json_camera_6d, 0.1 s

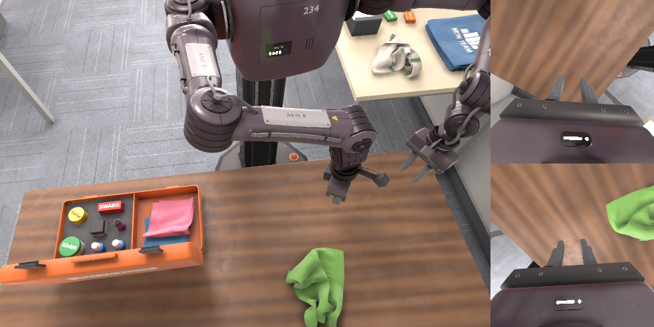R 254 84 898, 13 54 83, -44 78 -44, 32. L 456 24 912, -16 60 79, -56 -71 43, 32. Base. Camera 939, -2 -51 -86
{"right": {"position": [0.254, 0.084, 0.898], "rotation": [0.890, 0.303, -0.341, -0.437, 0.783, -0.444], "gripper": 0.032}, "left": {"position": [0.456, 0.024, 0.912], "rotation": [-0.814, 0.373, -0.445, -0.559, -0.710, 0.427], "gripper": 0.032}, "base": [0.000, 0.000, 0.000]}

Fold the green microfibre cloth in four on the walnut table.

{"right": {"position": [0.252, 0.128, 0.895], "rotation": [0.823, 0.417, -0.385, -0.558, 0.722, -0.410], "gripper": 0.032}, "left": {"position": [0.456, 0.024, 0.912], "rotation": [-0.814, 0.374, -0.444, -0.559, -0.711, 0.427], "gripper": 0.032}, "base": [0.000, 0.000, 0.000]}
